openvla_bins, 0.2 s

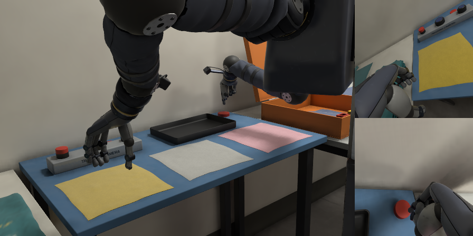R 216 -73 1627, 4 94 33, 0 -33 94, 0, tips 21 44 80, 18 47 124, 6 44 74, -10 40 66, -22 38 60. L -140 97 806, 6 96 27, 84 9 -53, 57, tips 15 -10 124, 21 -83 126, 4 -83 125, -13 -83 122, -28 -85 109. Base. Camera 441, -6 -96 -26

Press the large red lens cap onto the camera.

127 127 130 120 138 129 0 128 128 128 128 128 128 128 128 128 128 128 128 128 128 128 128 128 128 128 128 128 152 128 128 128 128 128 128 128 128 128 128 128 128 128 128 128 128 128 128
